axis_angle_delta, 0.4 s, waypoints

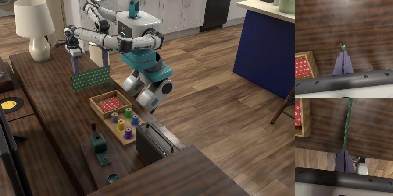R 357 145 880, 0 1 -100, 3 -100 -1, 2. L 551 152 879, 0 0 -100, 3 -100 0, 2. Base. Camera 955 1580 1659, -45 -70 -55, -85 52 3

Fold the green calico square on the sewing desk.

right position: 0.2 -2.4 -1.9; rotation: 1.00 0.03 0.01 9.6; gripper: 0.0
left position: 0.1 -2.4 -1.8; rotation: 1.00 0.01 0.02 9.9; gripper: 0.5
base: 0.0 0.0 0.0
